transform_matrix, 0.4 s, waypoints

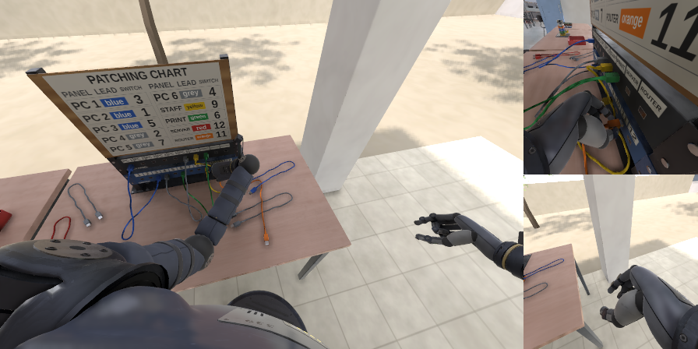R 448 -336 992, 9 64 -77, 99 -14 0, 17, tips 15 25 124, 15 69 126, 6 43 74, -10 40 66, -22 39 60. L 566 357 882, 54 34 -77, 52 -85 -1, 3, tips 14 -36 123, 16 -61 125, 7 -45 64, -10 -43 57, -22 -41 51. Base. Head 18 50. Camera 122 24 1461, 61 20 -76, 31 -95 0
right matrix: 0.110 0.990 0.091 0.448 0.757 -0.143 0.637 -0.336 0.644 -0.001 -0.765 0.992; gripper: 0.017; thumb: 0.015 0.025 0.124; index: 0.015 0.069 0.126; middle: 0.006 0.043 0.074; ring: -0.010 0.040 0.066; little: -0.022 0.039 0.060
left matrix: 0.656 0.522 0.545 0.566 0.395 -0.853 0.342 0.357 0.643 -0.009 -0.766 0.882; gripper: 0.003; thumb: 0.014 -0.036 0.123; index: 0.016 -0.061 0.125; middle: 0.007 -0.045 0.064; ring: -0.010 -0.043 0.057; little: -0.022 -0.041 0.051
base: 0.000 0.000 0.000
head: 0.318 0.869

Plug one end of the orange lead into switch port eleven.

right matrix: 0.110 0.990 0.091 0.449 0.758 -0.143 0.637 -0.336 0.643 -0.001 -0.766 0.992; thumb: 0.015 0.024 0.124; little: -0.021 0.039 0.060
left matrix: 0.651 0.522 0.552 0.555 0.393 -0.853 0.344 0.351 0.650 -0.007 -0.760 0.879; gripper: 0.011; thumb: 0.015 -0.029 0.125; index: 0.015 -0.064 0.125; middle: 0.006 -0.044 0.071; ring: -0.010 -0.040 0.066; little: -0.021 -0.039 0.057
